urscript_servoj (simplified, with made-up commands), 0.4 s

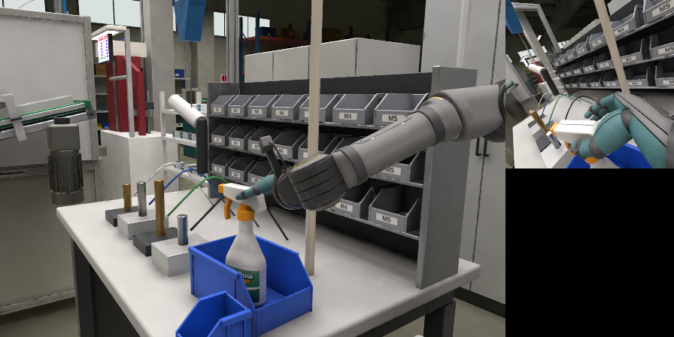R joints 55 31 31 88 87 -78 8, 409 -445 1066, 36 -85 -38, -92 -39 0, 40, tips 13 13 105, 18 66 105, 3 66 106. Torso joints 494. Camera 812 152 1237, -56 -81 -17, -83 56 0
servoj([0.9674, 0.5406, 0.5348, 1.5376, 1.5252, -1.3640, 0.1454])
rq_move(128)
set_thumb([0.013, 0.013, 0.105])
set_index([0.018, 0.066, 0.105])
set_middle([0.003, 0.066, 0.106])
set_torso([0.494])

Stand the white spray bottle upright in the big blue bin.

servoj([0.9719, 0.3821, 0.5758, 1.5527, 1.6291, -1.4041, 0.0225])
rq_move(65)
set_thumb([0.013, 0.003, 0.105])
set_index([0.018, 0.076, 0.105])
set_middle([0.003, 0.075, 0.106])
